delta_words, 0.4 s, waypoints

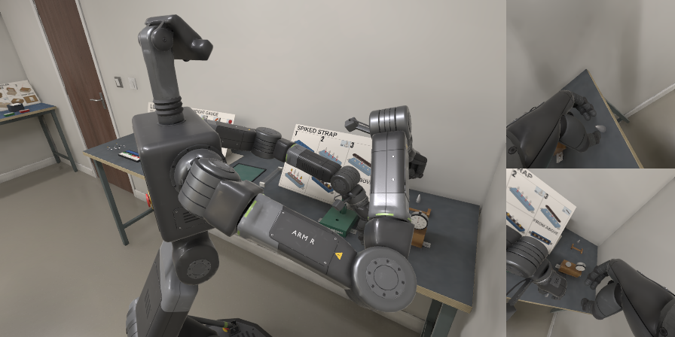R 338 398 636, 0 100 0, 78 -1 63, 24, tips 15 28 124, 24 66 126, 7 67 125, -10 40 66, -22 39 60. L 328 641 687, 0 100 0, -81 0 59, 28, tips 15 -25 124, 24 -68 126, 6 -68 125, -10 -40 66, -21 -39 60. Base. Camera 699, -3 45 89, 100 7 0

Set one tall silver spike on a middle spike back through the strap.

R tipaway 0 close 1t500500500i500500500m500500500r500500500l500500499 L right 1 down 42 away 2 tipaway 0 close 1t500500500r500500500l500500500 B500500500
